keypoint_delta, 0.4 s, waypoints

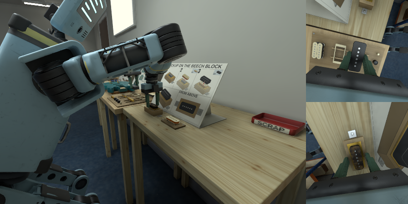R -8 235 764, 1 100 1, 86 -2 51, 50. L -133 165 979, 12 97 -21, -86 0 -51, 35. Base. Camera 285, -1 28 96, 100 3 0

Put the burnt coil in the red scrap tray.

R500500500543499525457501475 L500500500530500518470500482
